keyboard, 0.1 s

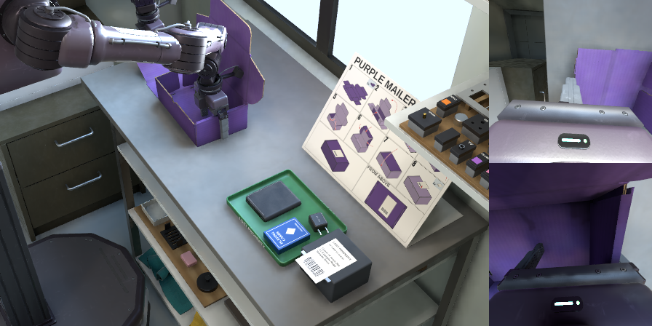R -75 1264 1471, 6 100 -2, 51 -4 -86, 109. L -261 1242 1795, 14 99 5, 51 -3 -86, 0. Base. Camera 1282, 1 69 72, 100 -1 0

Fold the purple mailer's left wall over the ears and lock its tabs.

L> d2 r9 s5 k1 l1
